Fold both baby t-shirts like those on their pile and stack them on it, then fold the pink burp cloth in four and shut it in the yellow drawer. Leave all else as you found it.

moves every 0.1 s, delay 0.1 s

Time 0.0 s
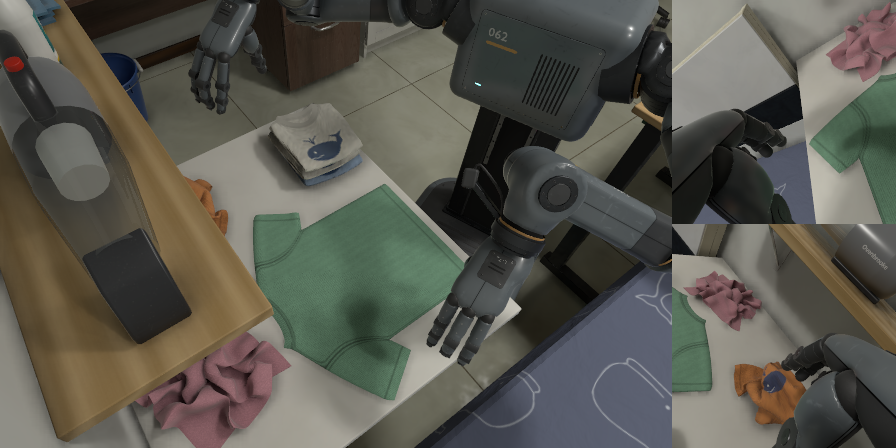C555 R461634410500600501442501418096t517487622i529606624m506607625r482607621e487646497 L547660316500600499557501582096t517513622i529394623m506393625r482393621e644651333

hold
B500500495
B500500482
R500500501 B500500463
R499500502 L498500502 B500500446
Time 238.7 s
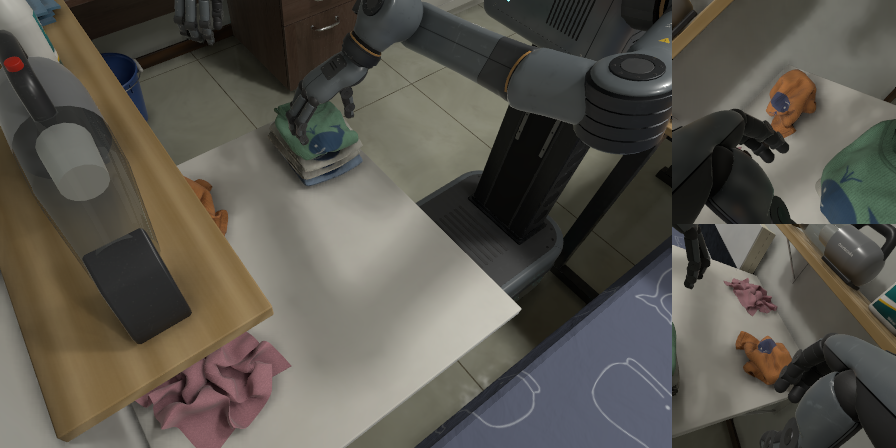C555 R442636455497600491475490404039t516519624i526575625m506575625r485575621e515595539 L497648404500600500593500538083t517503624i528404625m506402625r483404621e585593348

L509496475t500497500i500503500m500502500
L505498488t500502499i500501500m500502500
Lt500499500i500503500
Lt500502500i500499500
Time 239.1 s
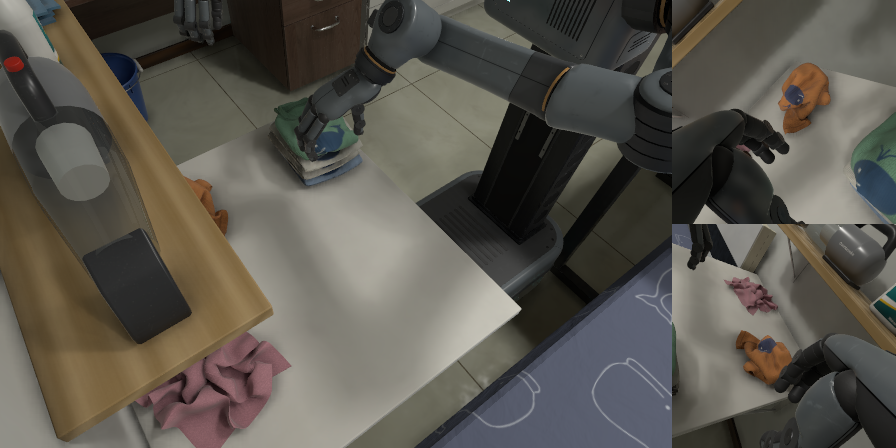C555 R442636454497600492475491403039t516519624i526575625m506575625r485575621e515595539 L501647393499600500594501535078t517499624i528406625m506404625r483405621e594592342

L499500500t500502500i500499500m500501500
B504500500
B516500500
B529500500
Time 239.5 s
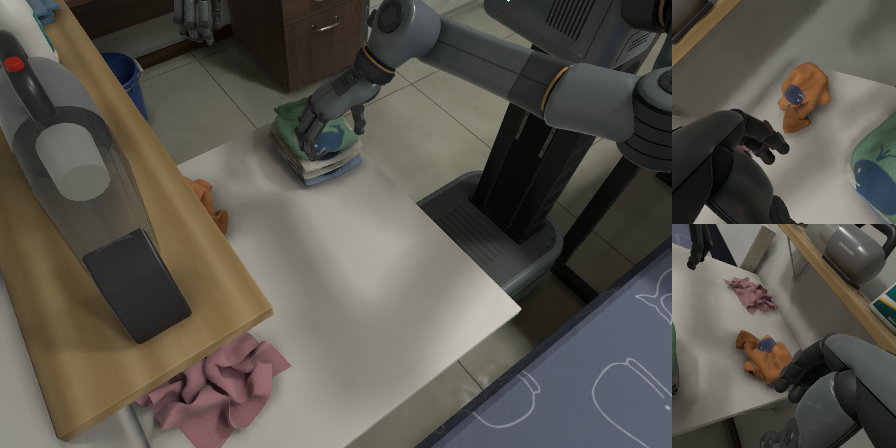C555 R442636454497600491475491404039t516519624i526575625m506575625r485575621e514595538 L500647393500600500594500535080t517501624i528405625m506405625r483405621e593592341

B535500500
B528500501
B514500501
hold
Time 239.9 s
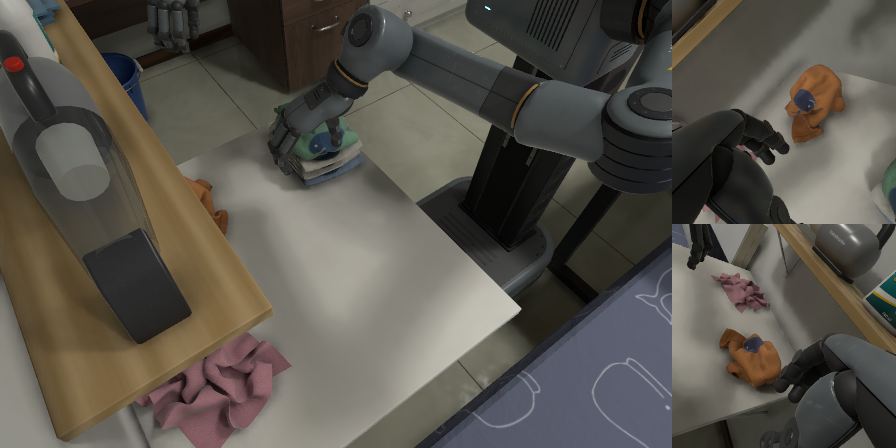C555 R430637446498600492475492403039t516519624i526575625m506575625r485575621e504595531 L489648385500600500594500535080t517502624i528405625m506405625r483405621e583592334

hold
hold
hold
hold
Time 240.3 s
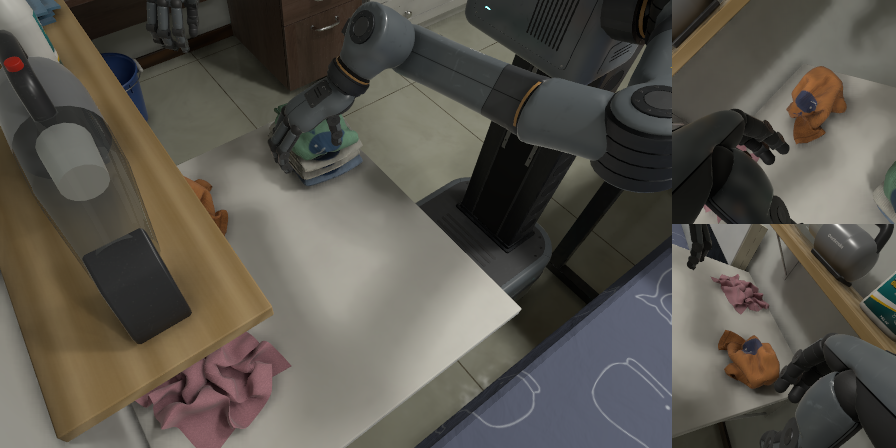C555 R432635447497600491475491404039t516519624i526575625m506575625r485575621e504595531 L491646386499600500594501535080t517502624i528405625m506405625r483405621e583592334

R497503498
hold
hold
hold
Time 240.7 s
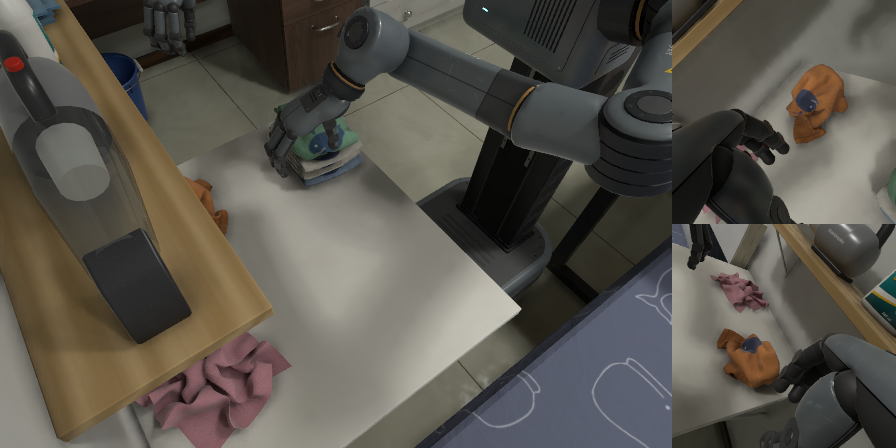C555 R430636446498600492475491403039t516519624i526575625m506575625r485575621e503595531 L489647385500600500593500535080t517502624i528405625m506405625r483405621e582592334

R500503495500502500500 L502501496
R501504490500503500500 L505501493500501501500
R503504488500504500500 L508500491t500497500i500502500m500501500
R503503487500505500500t500501500i500499500m500499500r500499500 L509500491499501501500t500499500i500501500r500501500
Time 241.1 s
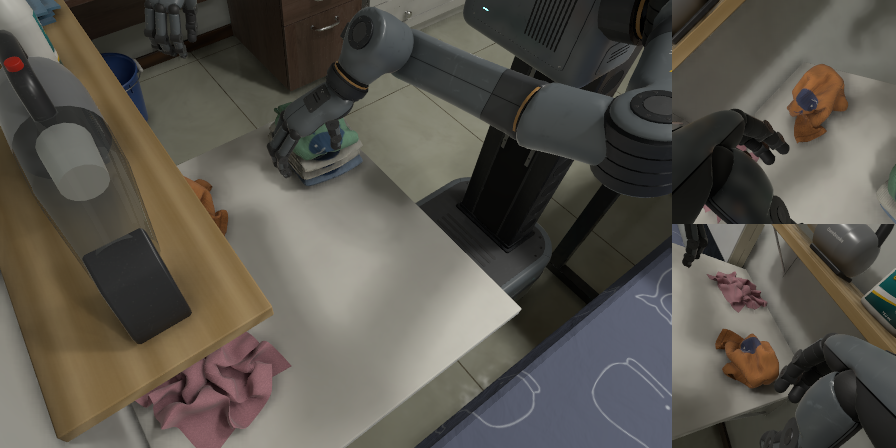C555 R431637445497600492473491404039t516519624i526575625m506575625r485575621e503596531 L490647384499600500594501535080t517502624i528405625m506405625r483405621e584592333

R504505486501506500500 L509500490499501502500t500498500i500502500m500501500
R503506484501506500500 L510501489t500501500i500500501
R503506482500507500500 L511501487500501501500i500499500
R504507481500507499500t500501500i500499500r500499500 L512500486499502502500
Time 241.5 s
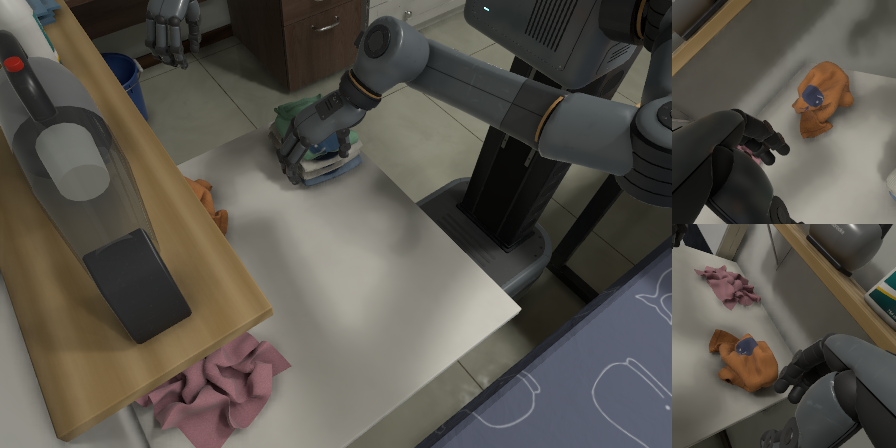C555 R432639438497600493465492407038t517520624i526574625m506574625r485574621e502597529 L494647380497600499594503534077t517500624i528407625m506406625r483405621e590592330

R504509481500508499500m500499500 L513501486499502502500t500496500i500502500m500501500
R504509480500508500500m500499500r500499500 L513501485499501502500t500499500i500501500r500501500
R504510478501509500500t500504500i500498500m500499500 L514501484500501502500t500499500m500501500e523495492
R504510476501510500500t500501500i500499500r500499500 L515501483500502502500t500501500r500501500
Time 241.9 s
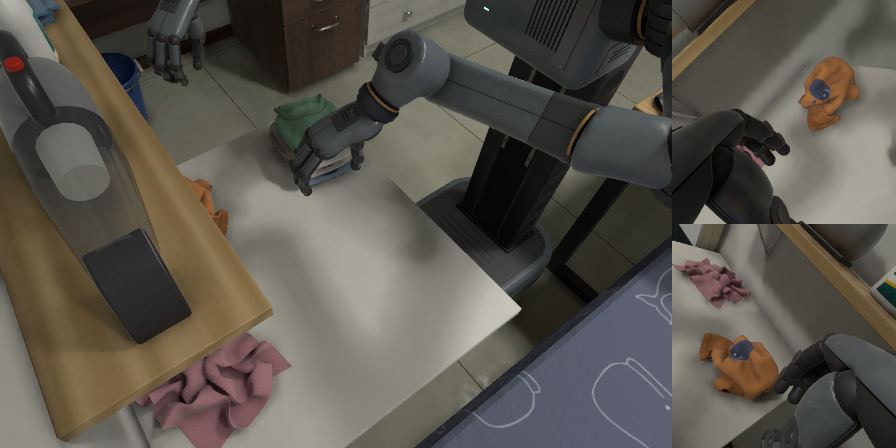C555 R434643430497600493454493411036t517520624i526573625m506573625r485573621e500600526 L500647374494600498595507531075t517498624i528407625m506407625r483406621e599592326

R505511475500510500500t500504500i500497500m500499500 L516501483499502502500
R505512475500510500500t501500500i500499500m500500501r500499500 L517501483499502503500t500502500i500499500r500501500
R505512474501511500500t500499500m500499500 L517501482499502503500t500497500i500501500m500501500
R505513473501512499500t500499500m500498500r500499500 L517501481499502503500t500500499r500501500
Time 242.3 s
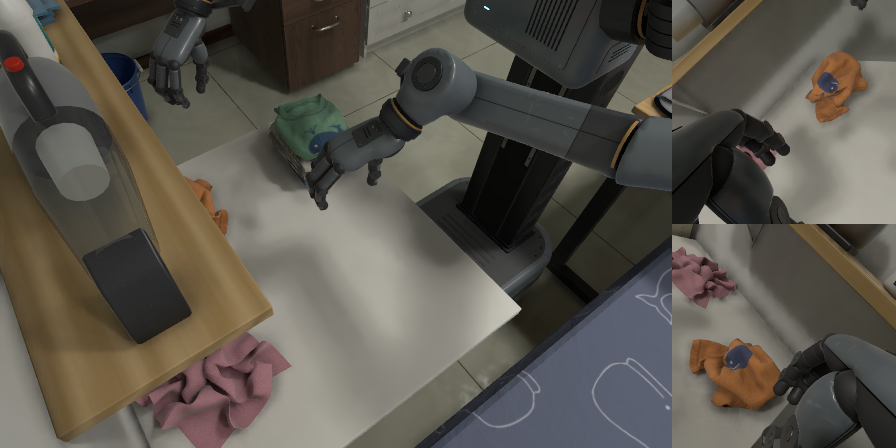C555 R435647420496600495442494419032t517524624i526570625m506572625r485572621e497605519 L506648366490599497595510529076t517500624i528407625m506407625r483407621e610591323

R505514471500512499500 L518501480500502502500t500499500i500501500
R505515470500513500500t500501500i500499500m500499500r500499500 L519502480500502502500t500494500i500504500m500503500r500501500
R506516468501515500500 L520502479499502503500t500499500i500501500m500501500
R506518466501516499500m500499500r500499500 L521502478499502503500r500501500
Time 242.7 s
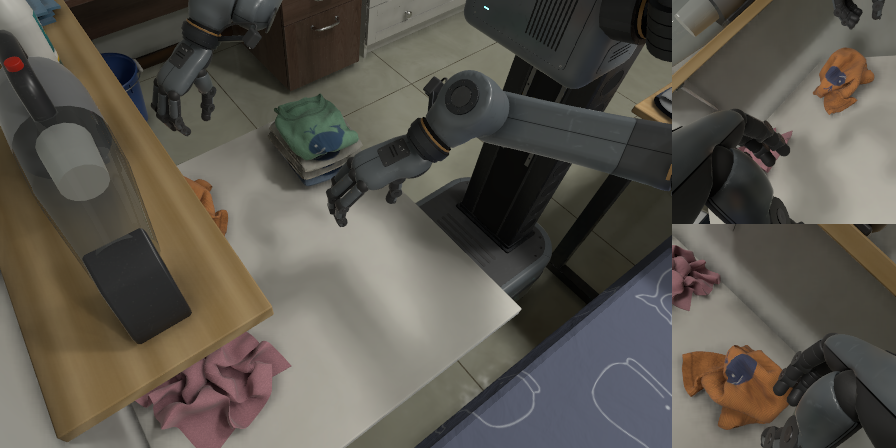C555 R437653407497600496427495431032t517523624i526571625m506571625r485571621e494613508 L514649358486599496596514525072t517497624i528409625m506408625r483408621e624589322

R506519463501517499500 L522502478500502502500
R507520462501518499500t500501500r500499500 L522502478500502502500t500501500r500501500
R507520462501518499500e500511453 L522502478499502503500
R506520464501518499500i500499500 L522502478499503503500i500501500m500501500r500501500
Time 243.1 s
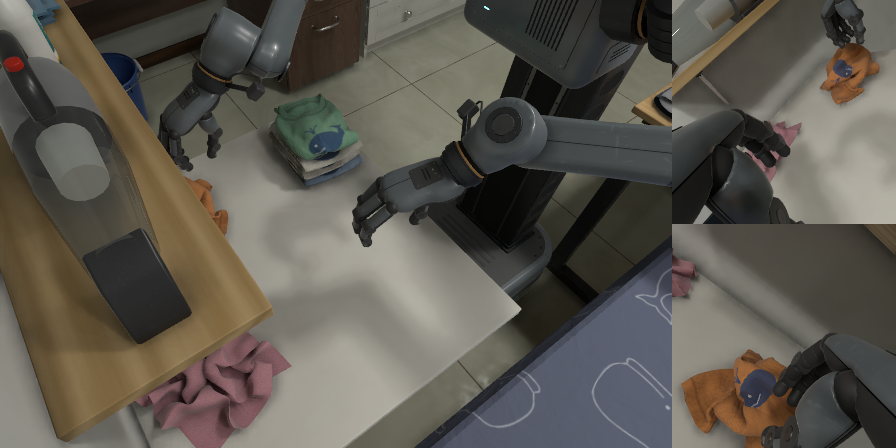C555 R440661394498600499414497449030t517523624i526570625m506570625r485570621e492621490 L522649349482598496596518523071t517497624i528409625m506409625r483408621e639586324

R505520467500516499500 L521502479500503503500t500496500
R504520471500514499500 L520502480500502502500t500499500
R502519477500511499500 L517502482500501502500
R501517482500507500500 L515502483500501503500
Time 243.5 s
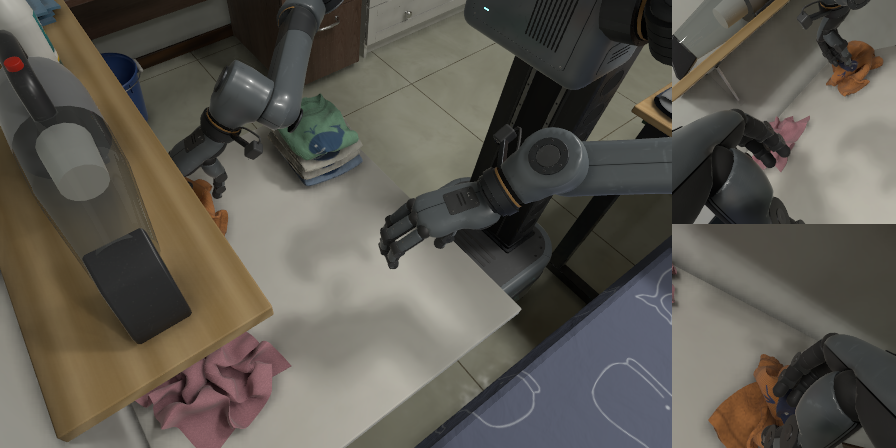C555 R442669379500600500404500472029t517524624i526569625m506570625r485570621e495625471 L531650340478597496596523519069t517496624i528410625m506410625r483409621e651581329

R499517488500504500500 L513502485500500503500t500501500
R497514492 L511502486499500502500
R497513495 L509502487499500502500
R497513497 L508502489500500503500
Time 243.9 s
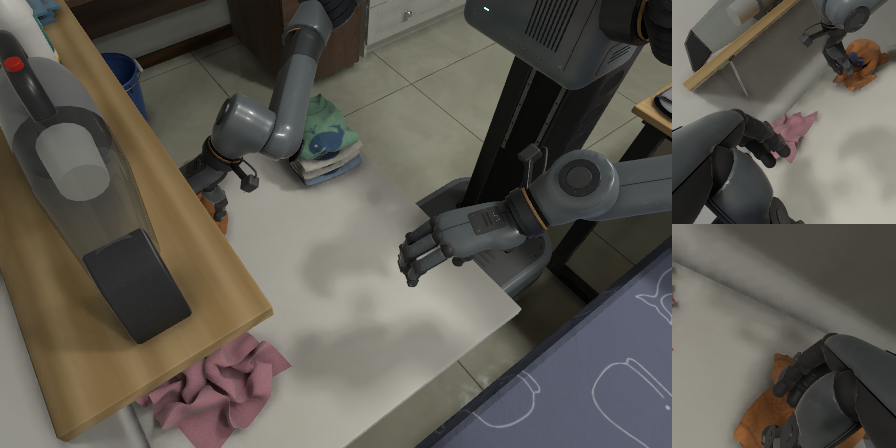C555 R442677371500600500402500482029t517524624i526569625m506570625r485570621e498626461 L538651332474596495595527517070t517496624i528410625m506410625r483409621e657578332

R498512498 L507502490500500503500
R499511498 L506503493500500502500
R499510499 L504502495
R500509499 L502501497500500501500
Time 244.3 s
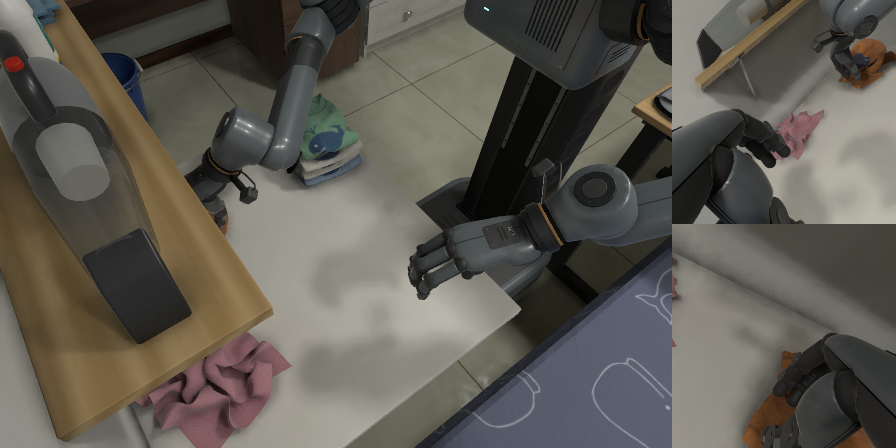C555 R441683370500600500402500482029t517524624i526569625m506570625r485570621e500627459 L541652328470595495594530517070t517496624i528410625m506410625r483409621e660577334

R500508500 L501499498500500502500
R500508501 L502500498
R500507501 L502500498500500501500
R500507500 L501500500500500501500
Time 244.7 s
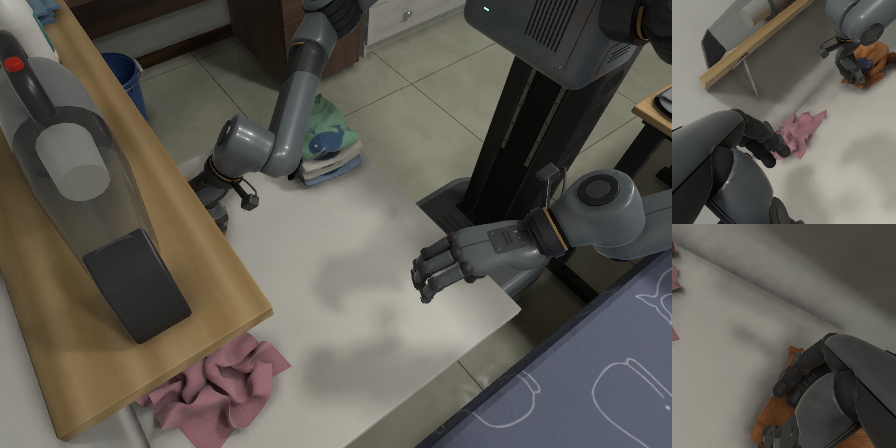C555 R441686370500600500402500482029t517524624i526569625m506570625r485570621e501628458 L542652326468595494593532517070t517496624i528410625m506410625r483409621e660577335

R500506500
R500505500 L500500499500500501500
R500504500
R500504500
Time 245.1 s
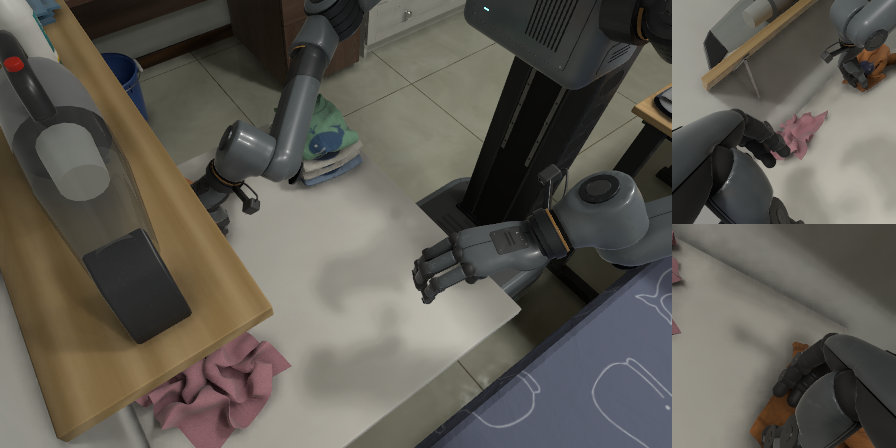C555 R441689370500600500402500482029t517524624i526569625m506570625r485569621e502629458 L542652326467594494593534517070t517496624i528410625m506410625r483409621e660577335

R500504500
hold
hold
Rt500501500
hold
L499501499
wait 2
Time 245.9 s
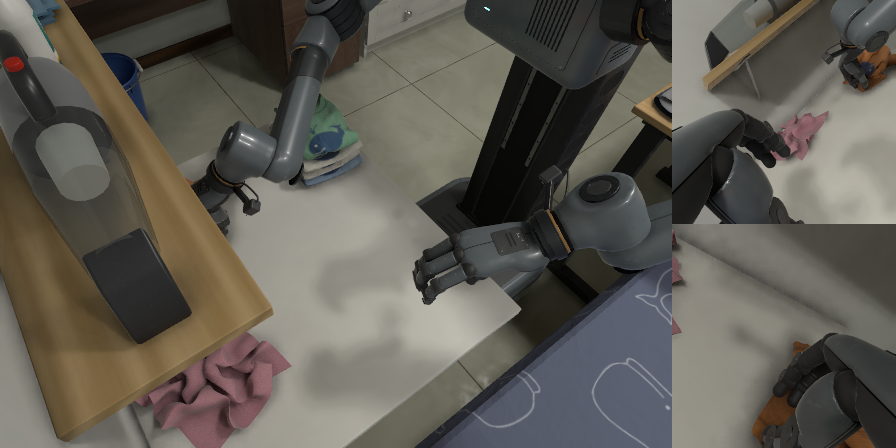C555 R441689370500600500402500482029t517524624i526569625m506569625r485569621e502629457 L542652326467594494593534517070t517496624i528410625m506410625r483409621e660577335

hold
hold
Rm500499500
hold
Rr500500501
hold
hold
Rm500501500
hold
Rr500501500
hold
Rr500501499
hold
hold
Rm500500501
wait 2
Rr500500501
Rm500501500
Rt500502500i500499500m500499500r500497500
R499505500t501508498i500496499m500498499r501493500
Rt501513497i499493498m500496499
R498505500t501515496i499492498m500495499
